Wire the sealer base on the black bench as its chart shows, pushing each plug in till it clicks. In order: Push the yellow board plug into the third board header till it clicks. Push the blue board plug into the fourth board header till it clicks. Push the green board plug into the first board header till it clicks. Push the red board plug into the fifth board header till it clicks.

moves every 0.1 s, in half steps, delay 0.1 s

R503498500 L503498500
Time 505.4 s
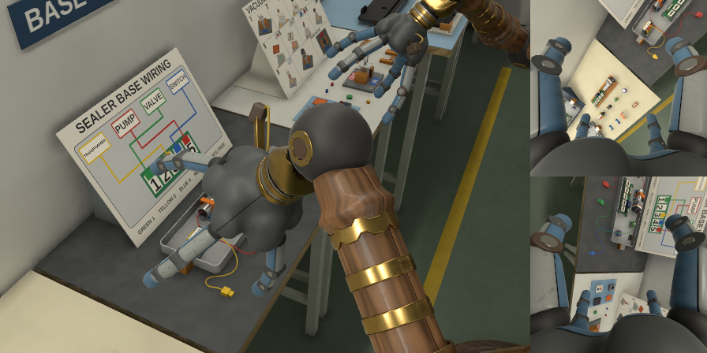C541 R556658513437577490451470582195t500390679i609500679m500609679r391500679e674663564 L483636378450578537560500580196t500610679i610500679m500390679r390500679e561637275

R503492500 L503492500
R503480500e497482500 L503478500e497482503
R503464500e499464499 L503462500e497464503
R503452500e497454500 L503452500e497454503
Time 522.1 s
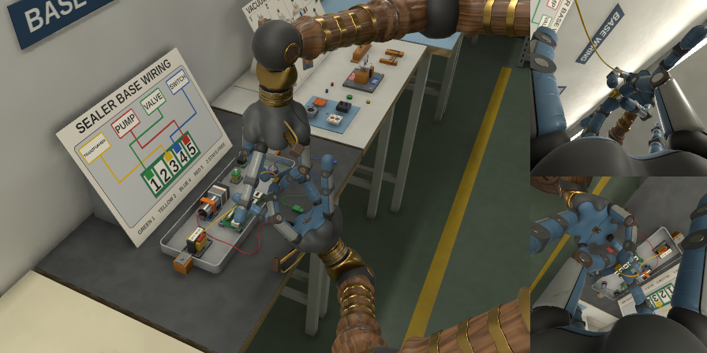C541 R507673449500600500411500546022t500479679i643500660m500521679r354500658e593613508 L507675449440426531454500411012t500516662i627500671m499485663r366500668e543673338

hold
hold
hold
Rt500505500i503500497m500495500
R504498499
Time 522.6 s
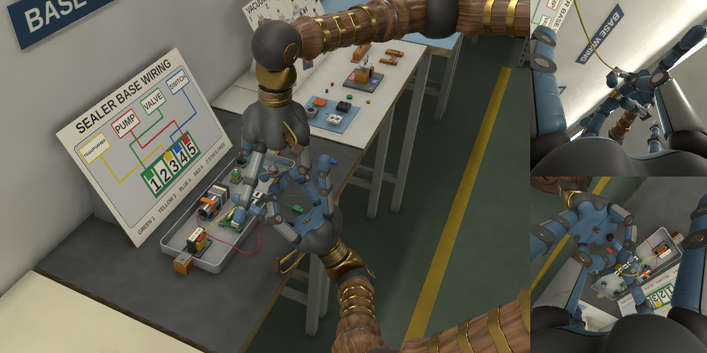C541 R507673449500600500411500546022t500479679i643500660m500521679r354500658e593613507 L507675448440426531454500411012t500516662i628500671m499485663r370500670e543673337

Rt500505500m500494500
R504500499t500505500m500494500
Rt500505500m500494500
Rt500505500m500494500
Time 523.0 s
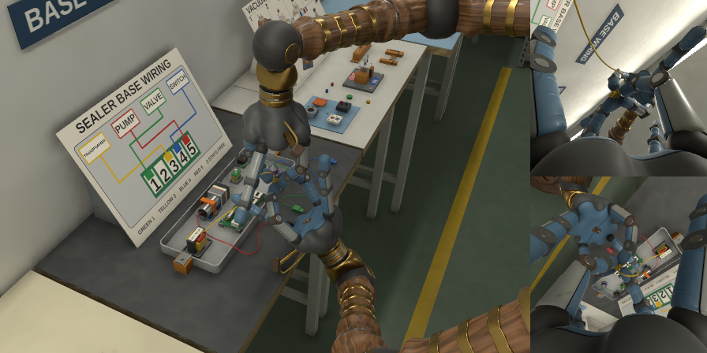C541 R507673448500600500411500546009t500486679i642500661m500514680r354500658e593613507 L507675448440426531454500411012t500516662i628500671m499485663r370500670e543673337

R503498500t500505499
Rt500505497m500492495
Rt500512492i500500499m500481487r503500503
Rt500518487i497500503m500472479r507500506
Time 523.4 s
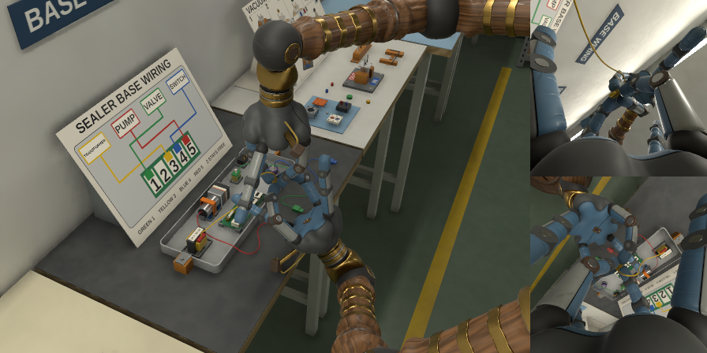C541 R507673449500600500411500546005t500487679i642500661m500512680r354500658e593613507 L507675448440426531454500411012t500516662i628500671m500484663r370500670e543673337

Rt500520486i494500505m500471479r508500507
Rt500520487i494500505m500472480r508500506
Rt500519488i493500505r508500506
Ri494500504r508500506
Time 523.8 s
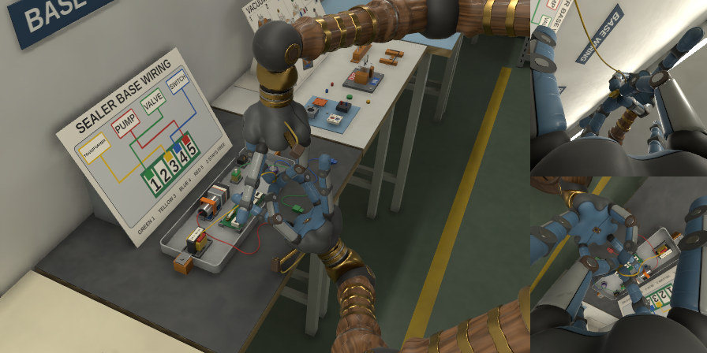C541 R507673449500600500411500546003t500488678i635500667m500511678r363500665e593614507 L507675448440426531454500411012t500516663i628500671m499484663r370500670e543673337

Ri496500503r508500505 Lm499503499r495500497
Ri495500503r507500505 Lt500499500m500501500r498500499
Rr504500502 Lt500501500m500499500r501500500
Ri498500501r504500502 Lt500502500r502500502
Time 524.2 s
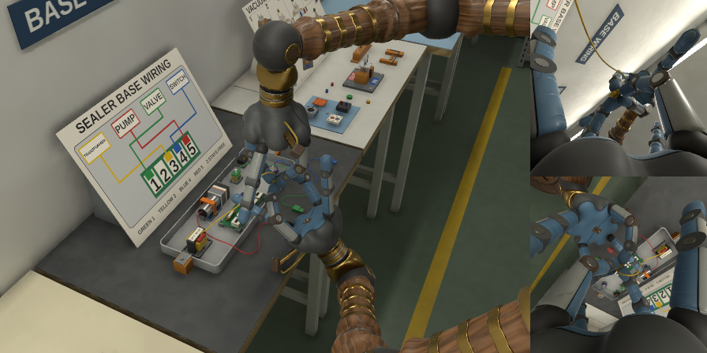C541 R507673449500600500411500546003t500488678i628500671m500510678r372500671e593613507 L507675448440426531454500411013t500516663i628500671m499484664r367500669e543673337

Ri497500501r500500499 Lt500502499m500498499r502500501
Ri496500502 Lt500503499m500497499r503500502
Lt500506500i503500498m500494500r500500501
Ri495500503 Li510500493m501494500r491500494
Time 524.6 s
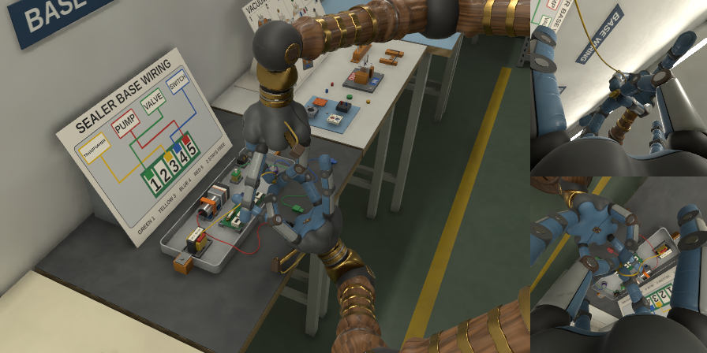C541 R507673449500600500411500546003t500488678i624500673m500510678r378500675e593613507 L507675448440426531454500411018t500519662i628500671m499481663r371500671e543673337

Li514500490r487500491
Li513500491r488500491
Li509500493r494500495
Li505500496r495500495
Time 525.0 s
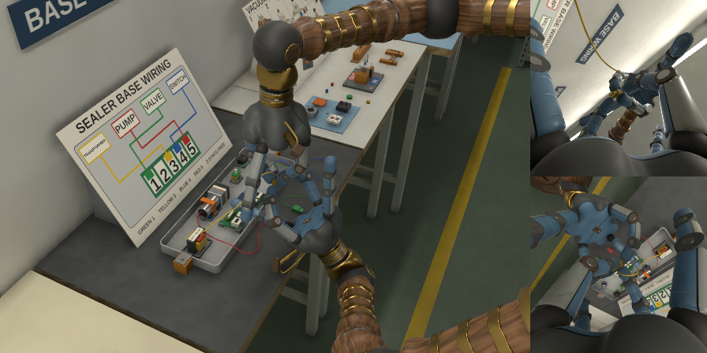C541 R507673449500600500411500546003t500488678i620500676m500510678r378500675e593613507 L507675448440426531454500411028t500523663i642500661m500476663r359500662e543673337

Lr496500496
hold
L504500499
L515500493r499500499
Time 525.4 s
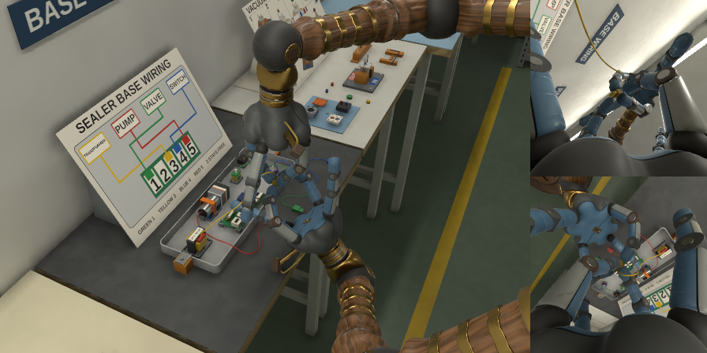C541 R507673449500600500411500546003t500488678i620500676m500510678r378500675e593613507 L507675448440426531454500411028t500523663i646500658m500476663r355500658e543673337

R500498503 L528502485
R488502519 L544506478i500500499e529526473
R472506537 L553506474499502499500e536530460
R457508559 L560504478489512492500i501500499e512512442
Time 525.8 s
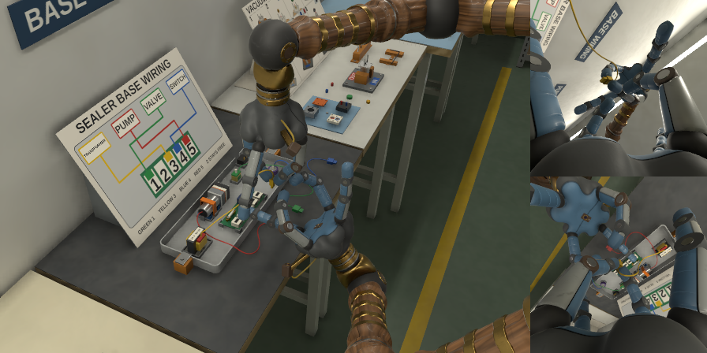C541 R505674452500600500411500546003t500488678i620500676m500510678r378500675e593613507 L514676445440426531454500411028t500523663i645500659m500476663r354500657e546676334

R447512574 L563502486479522482500e485486424
R442518580 L565502491470528474500e469468417
R445524577 L566500495466534469500
R457542561 L568500496464536468500
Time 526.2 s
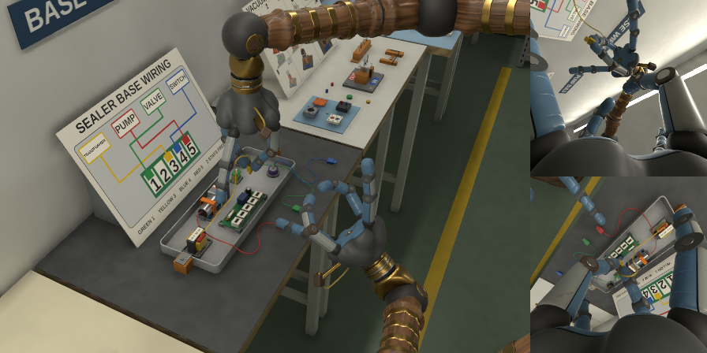C541 R493677468501600499411501546002t500488678i620500676m500510678r378500675e591611505 L528677443436445553439494421028t500523663i646500657m500476663r354500657e545675318

R472564540 L569500498464536468500
R488578521e494532480 L568500499464536468500
R496580507e495532482 L565500502464536468500
R503562500 L561500509463536469500
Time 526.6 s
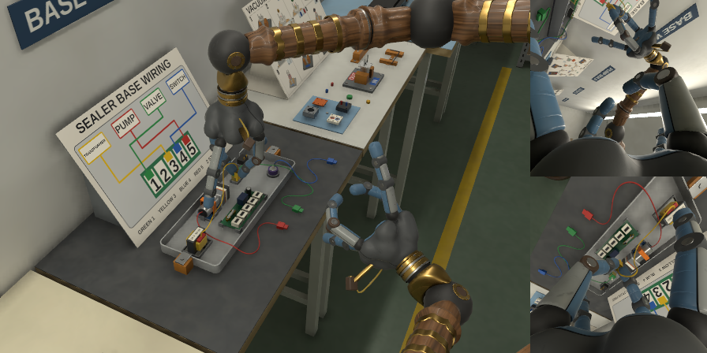C541 R487692475501600499411501546002t500488678i620500676m500510678r378500675e588615501 L543679444444478580419494442028t500523663i646500657m500476663r354500657e536662303

R503538500 L554502522464532471500e441424504
R503518500 L546508556469514475500e463470559
R503508500 L541516593470498479500e492522609
L534520611471490483500e512544631
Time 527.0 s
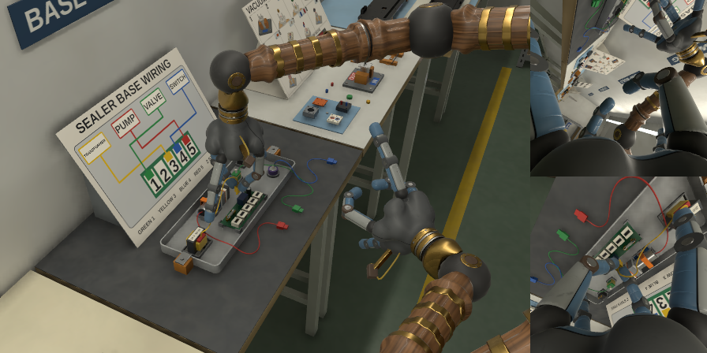C541 R487700475500600500411500546002t500488678i620500676m500510678r378500675e588620499 L553682453456510589410501455028t500523663i646500657m500476663r354500657e526651305

L527520613473488485500e522542638
L523520609473486485500
Rt500520487m500473481 L521518604474486486500
L520516600476488488500e534514628
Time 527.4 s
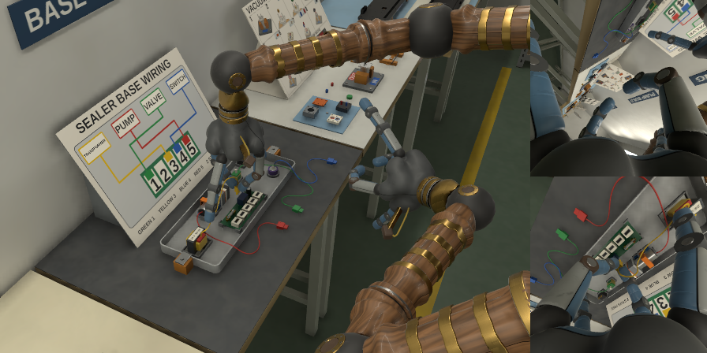C541 R487700475500600500411500546002t500488678i620500676m500510678r378500675e588620499 L558688477451533580415501447028t500523663i646500657m500476663r354500657e530660334

L518516599476490488500e547518618
L517514586479490488500e559528594
L512512562484492490500
L508506535493494496500
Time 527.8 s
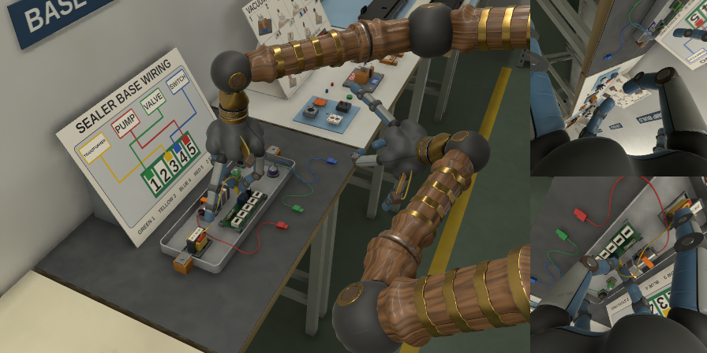C541 R487700475500600500411500546002t500488678i620500676m500511678r378500675e588620499 L562692497449551569419500441028t500523663i646500657m500476663r354500657e541665360

L502500513499498499500
hold
hold
hold
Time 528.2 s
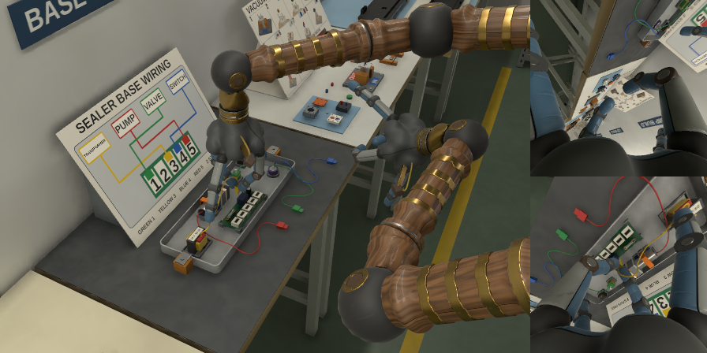C541 R487700475500600500411500546002t500488678i620500676m500511678r378500675e588620499 L562693500449553567420500440028t500523663i646500657m500476663r354500657e543665366

hold
hold
L499500499
hold
hold
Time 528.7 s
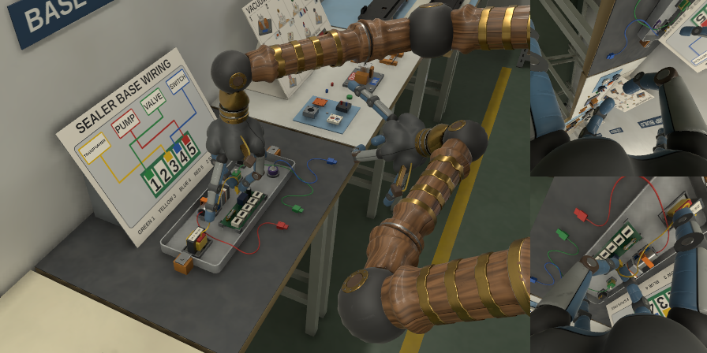C541 R487700475500600500411500546002t500488678i620500676m500511678r378500675e588620499 L562693501449553568420500440028t500523663i646500657m500476663r354500657e543665365

hold
R504510496499500499500
R507522493496500496500
R511528489496500496500t500519488m500472480
R515528487497500497500
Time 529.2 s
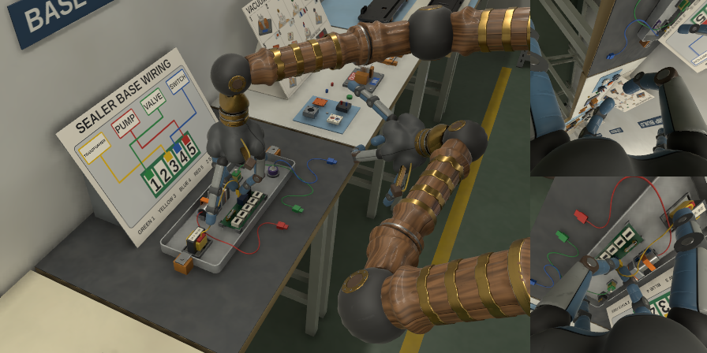C541 R487702475501600498411502546002t500488678i620500676m500511678r378500675e588621498 L562693501449553568420500440028t500523663i646500657m500476663r354500657e543665365

R521520487
R524508490499500499500
R517504494
R507506498
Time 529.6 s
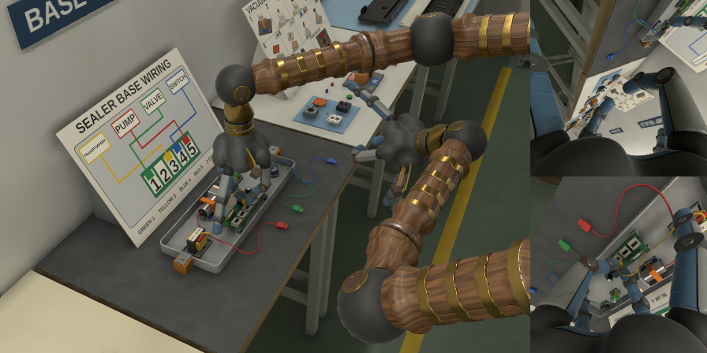C541 R491707473503600496412504546002t500488678i620500676m500510678r378500675e590625499 L562693500449553568420500440028t500523663i646500657m500476663r354500657e543665365

R500506500
R500504500
R501504499
R503504497
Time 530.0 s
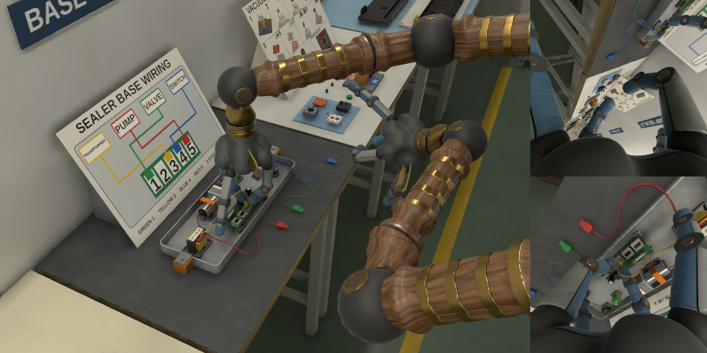C541 R492709473503600496411505546002t500488678i620500676m500510678r378500675e591626499 L562693501449553568420500440028t500523663i646500657m500476663r354500657e543665365

R503506497
R503510497
R501514499
R501518499
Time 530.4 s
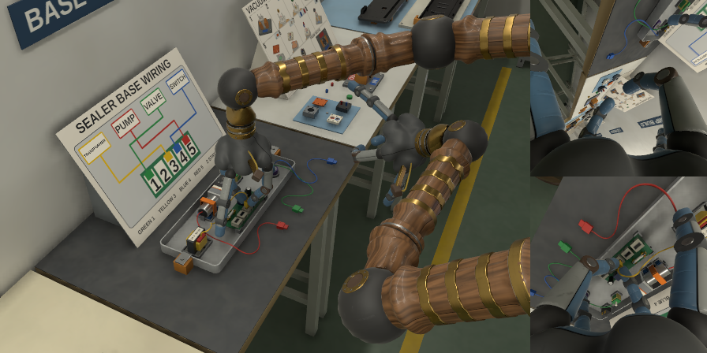C541 R492709473503600496411505546002t500488678i620500676m500510678r378500675e591626499 L562693500449553568420500440028t500523663i646500657m500476663r354500657e543665365

R503518497
R504518499e496502493
R501512499
hold
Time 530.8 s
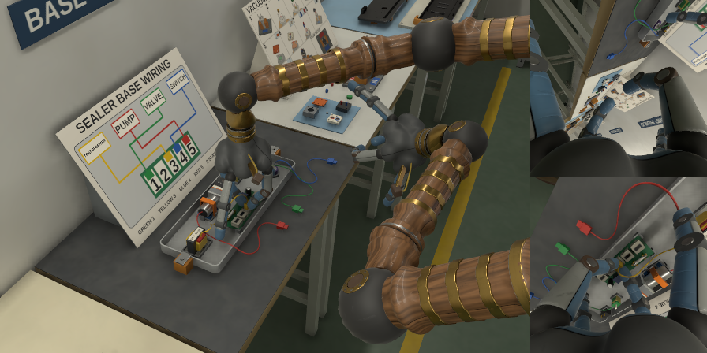C541 R492711473503600496412505546002t500488678i620500676m500510678r378500675e590627498 L562693500449553568420500440028t500523663i646500657m500476663r354500657e543665365

hold
hold
R504506499
R504500499
R504498499
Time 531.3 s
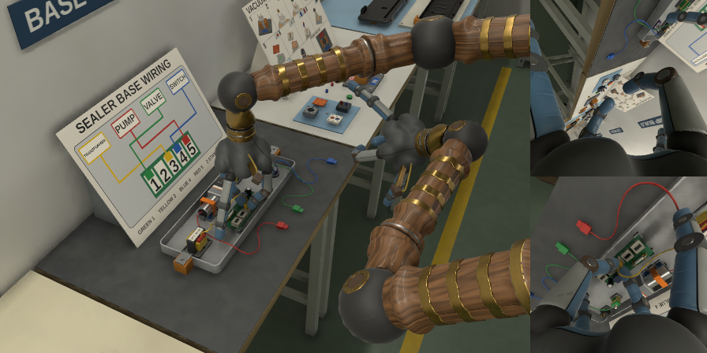C541 R492711473503600496412505546002t500488678i620500676m500510678r378500675e590626498 L562693500449553568420500440028t500523663i646500657m500476663r354500657e543665365

R503496497
hold
hold
hold
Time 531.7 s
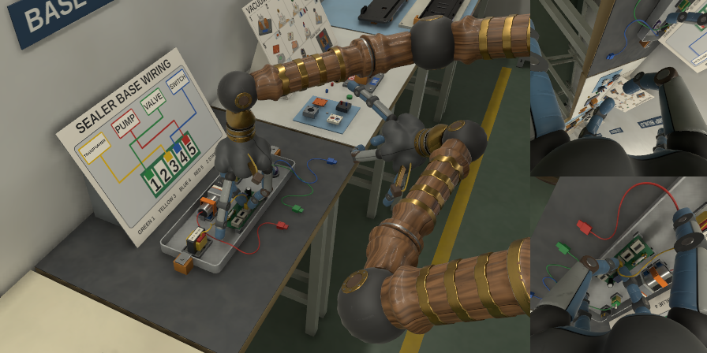C541 R492711473503600496412505546002t500488678i620500676m500510678r378500675e590626499 L562693501449553568420500440028t500523663i646500657m500476663r354500657e543665365

hold
hold
R503496497
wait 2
Rt500510494m500485491r497500498
R503498497t500501500m500499500r499500500
Rt500499500m500501500
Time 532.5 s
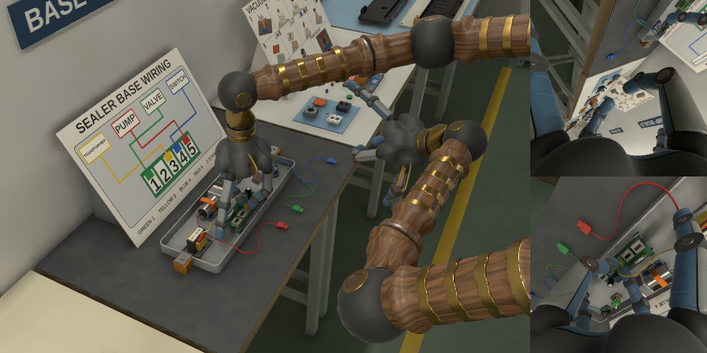C541 R492711473503600496412505546003t500488678i620500676m500511678r378500675e590626499 L562693501449553568420500440028t500523663i646500657m500476663r354500657e543665365

Rt500498500m500501500
Rt500498499m500501499
R501498499t500497499i502500499m500502499r499500499 L500500500500498500500
R501486499t500493500i514500492m500509499r488500492 L496506507497492497500
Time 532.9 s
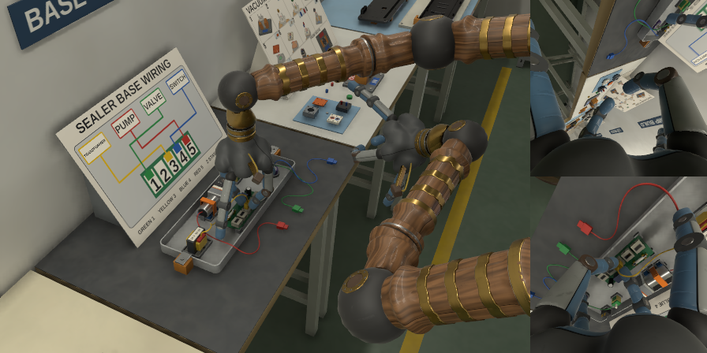C541 R492711473503600496412505546008t500486679i620500676m500513679r377500675e590626499 L562693501449553568420500440028t500523663i646500657m500476663r354500657e543665365

R501470499i515500491m500510500r487500492 L492512514496486493500
R501450499501500501500i513500491m500507501r487500491 L489520523493480490500
R501432499503500503500i507500495m500502501r490500493 L486526528491474489500
R501416501504500504500i513500489e493458516 L485526533491472489500
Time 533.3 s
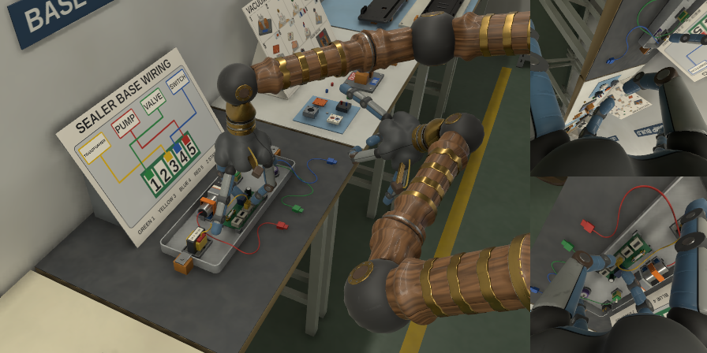C541 R492705473503600496412504546023t500479679i633500668m500522678r365500667e591624500 L560696504445558560427501432028t500523663i646500657m500476663r354500657e547666372

R497408506506500506500e496450518 L485528533490472487500
R489408517510500513500i510500492r493500494e502454521 L482526533490472487500
R481414529513500521500i505500496r494500495e515464528 L483526531490472487500
R477420539515500525500i505500496e520468531 L483526531491472489500
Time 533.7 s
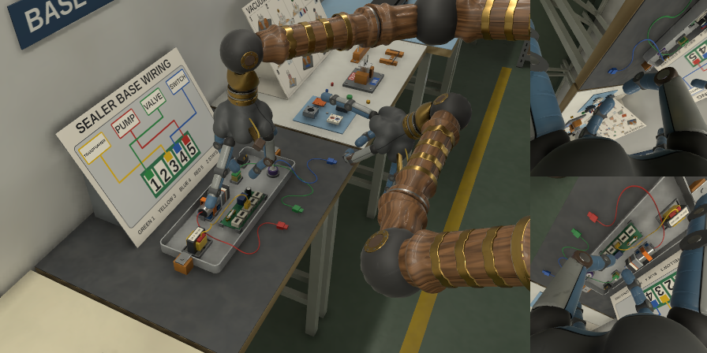C541 R490686475496600502411496546023t500479679i642500662m500521679r359500662e592614506 L555703511440567543443502418028t500523663i646500657m500476663r354500657e555663386

R477422541515500525500i502500498r498500498e517466528 L482528533491472489500
R474422541515500525500e519464527 L472530529493476490500
R474424539513500524500 L464532526494484492500
R479442527509500520500r497500498 L463526518497492494500
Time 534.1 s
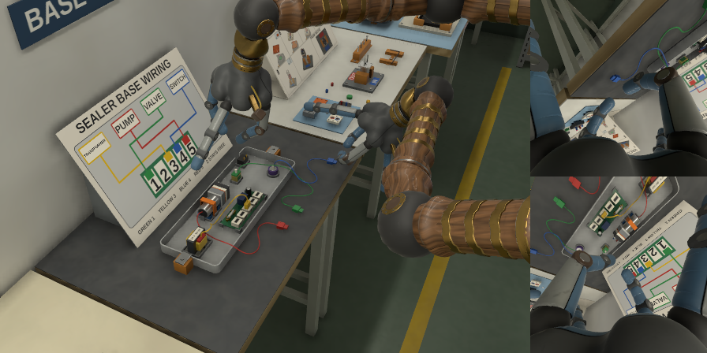C541 R484668485477597512414474545023t500479679i645500658m500521679r356500659e597606514 L550710518439575525462500407028t500523663i646500657m500476663r354500657e563657400

R488464519507500513500 L470516510
R496482507504500507500r498500498 L482506505
R499492499 L493500499
R500496497501500501500 L500498497
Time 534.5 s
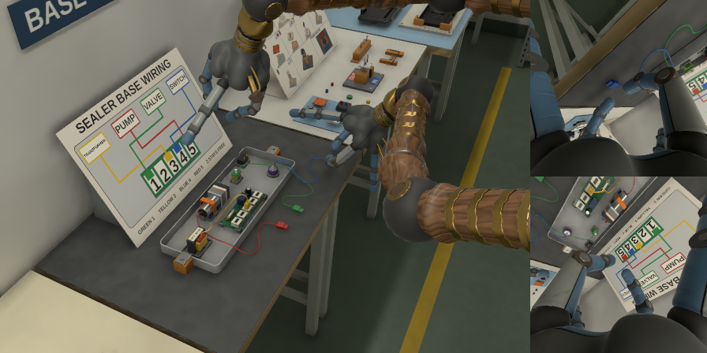C541 R480660490468593517418463543023t500479679i646500658m500521679r354500657e599603517 L544715521440577521466499406028t500523663i646500657m500476663r354500657e565654404

hold
hold
L500498497
hold
hold
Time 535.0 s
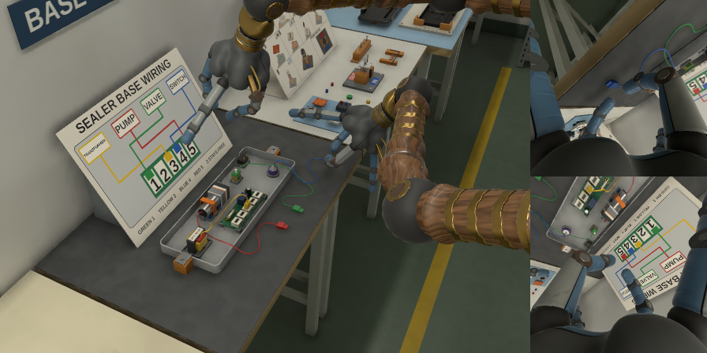C541 R480659491467593517418463543023t500479679i646500658m500521679r354500658e599603517 L544715521440577522466499406028t500523663i646500657m500476663r354500657e565654404

hold
R501500496 L501496496
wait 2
L500498497
hold
L500500497t500499500m500501499
L499508499t500498499i497500503m500504498r503500503
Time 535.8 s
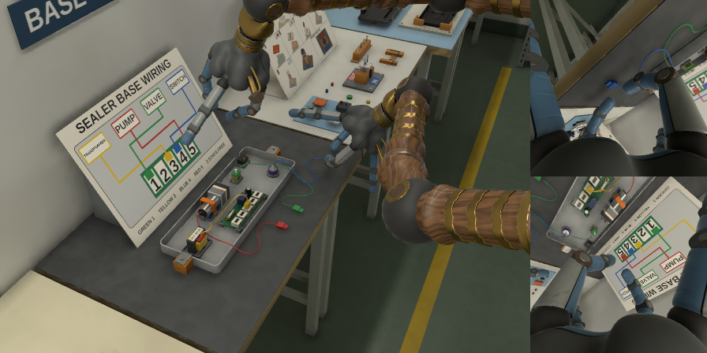C541 R480660490467593517418463543023t500479679i646500658m500521679r354500658e599604517 L544715521440577522466499406028t500523663i646500657m500476663r354500657e565654403

L499514499503500500500t500499500i499500500m500501500r500500501
L499516499t500498499i498500502m500503498r502500502
L499516499t500499501i501500499m500501501r499500499
L500514497t500499499i503500498m500502499
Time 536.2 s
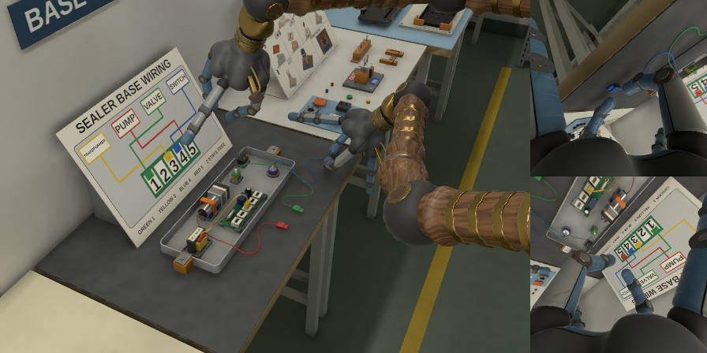C541 R480660490467593517418463543023t500479679i646500658m500521679r354500658e599604517 L543718521440577522466500406024t500522662i643500660m500478662r355500658e565655403

L503510497t500498498i499500500m500504498r500500499
L503506497t500500501i502500498m500500501r495500496
hold
Lr497500497
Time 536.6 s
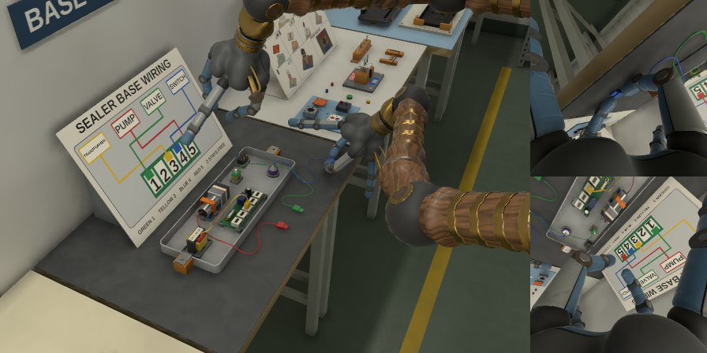C541 R480660490467593517418463543023t500479679i646500658m500521679r354500658e599604517 L543721521440576522466500406020t500520661i643500660m500481661r360500663e566656403

R500498497 L500502497t500500501i500499500m500501500r497500497
Lt500498499i494500505m500504498r501500500
Li493500506m500503498r503500502
L500502497502500507500t500497498i492500506m500505497r504500503
